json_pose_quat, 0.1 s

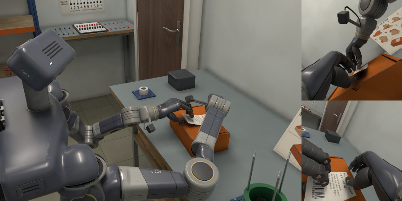R 675 83 102, 16 43 -89, 66 63 42, 22, tips 15 30 124, 21 66 126, 4 66 126, -13 67 122, -27 69 109. L 580 86 103, 78 -12 -61, -61 9 -79, 11, tips 16 -34 124, 22 -60 125, 4 -60 125, -12 -56 121, -28 -60 109. Base. Camera -3 -778 727, 38 80 -47, 90 -43 0
{"right": {"position": [0.675, 0.083, 0.102], "rotation": [0.008, -0.364, -0.901, -0.234], "gripper": 0.022, "thumb": [0.015, 0.030, 0.124], "index": [0.021, 0.066, 0.126], "middle": [0.004, 0.066, 0.126], "ring": [-0.013, 0.067, 0.122], "little": [-0.027, 0.069, 0.109]}, "left": {"position": [0.580, 0.086, 0.103], "rotation": [0.286, -0.587, 0.680, -0.333], "gripper": 0.011, "thumb": [0.016, -0.034, 0.124], "index": [0.022, -0.060, 0.125], "middle": [0.004, -0.060, 0.125], "ring": [-0.012, -0.056, 0.121], "little": [-0.028, -0.060, 0.109]}, "base": [0.000, 0.000, 0.000]}

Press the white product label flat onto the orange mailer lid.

{"right": {"position": [0.675, 0.083, 0.094], "rotation": [0.011, -0.364, -0.902, -0.231], "gripper": 0.037, "thumb": [0.014, 0.014, 0.126], "little": [-0.027, 0.070, 0.109]}, "left": {"position": [0.580, 0.086, 0.102], "gripper": 0.035, "thumb": [0.014, -0.018, 0.123], "index": [0.021, -0.069, 0.125], "middle": [0.004, -0.069, 0.125], "ring": [-0.012, -0.066, 0.121], "little": [-0.028, -0.070, 0.109]}}
